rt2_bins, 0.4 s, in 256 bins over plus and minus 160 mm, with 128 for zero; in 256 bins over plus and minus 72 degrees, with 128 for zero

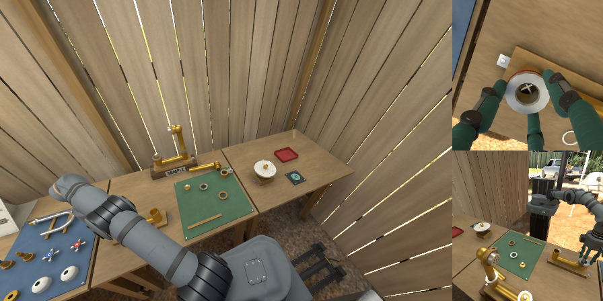R 492 481 99, 0 1 -100, 91 -41 0, 55. Base. Camera 17 135 810, 69 -31 -66, -41 -91 0

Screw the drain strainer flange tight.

0 128 128 128 128 128 120 160 128 128 128
